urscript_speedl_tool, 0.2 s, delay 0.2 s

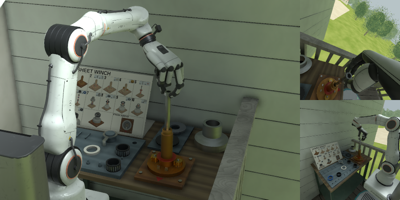R 74 594 1382, 2 100 1, 78 -1 -63, 22, tips 22 44 176, 34 86 178, 8 88 178, -14 61 80, -31 59 72. Base. Camera 952, 0 42 91, 100 -1 0

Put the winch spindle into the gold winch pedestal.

speedl(in_tool([0.000, -0.002, 0.131, 0.00, 0.00, 0.00]), a=5)
rq_move(241)
set_thumb([0.000, 0.000, 0.000])
set_index([0.000, 0.000, 0.000])
set_middle([0.000, 0.000, 0.000])
set_ring([0.000, 0.000, 0.000])
set_little([0.000, 0.000, 0.000])
set_base([0.000, 0.000, 0.00])
